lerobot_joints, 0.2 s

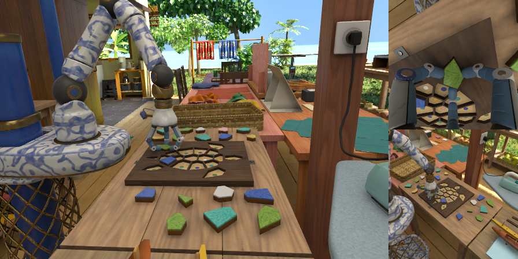R joints -44 29 -54 132 38 37 -75, 386 -23 17, -2 -2 -100, 81 59 -3, 36, tips 0 -26 132, 23 13 132, -23 12 132. Torso joints 506. Base. Camera 579 -893 348, -10 95 -28, 99 9 -4
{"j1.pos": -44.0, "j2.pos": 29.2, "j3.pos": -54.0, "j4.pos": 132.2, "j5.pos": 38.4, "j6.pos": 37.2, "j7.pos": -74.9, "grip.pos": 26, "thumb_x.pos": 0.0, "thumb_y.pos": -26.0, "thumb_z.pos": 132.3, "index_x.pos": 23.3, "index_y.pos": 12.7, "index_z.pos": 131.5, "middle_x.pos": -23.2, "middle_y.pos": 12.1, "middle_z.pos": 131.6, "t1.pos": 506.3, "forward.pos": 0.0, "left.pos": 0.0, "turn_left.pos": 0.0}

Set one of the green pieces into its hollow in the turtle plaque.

{"j1.pos": -43.9, "j2.pos": 29.3, "j3.pos": -53.9, "j4.pos": 132.2, "j5.pos": 38.4, "j6.pos": 37.1, "j7.pos": -75.0, "grip.pos": 15, "thumb_x.pos": 0.0, "thumb_y.pos": -24.0, "thumb_z.pos": 131.3, "index_x.pos": 21.3, "index_y.pos": 11.7, "index_z.pos": 131.5, "middle_x.pos": -21.2, "middle_y.pos": 11.1, "middle_z.pos": 130.6, "t1.pos": 506.2, "forward.pos": 0.0, "left.pos": -0.1, "turn_left.pos": 0.0}
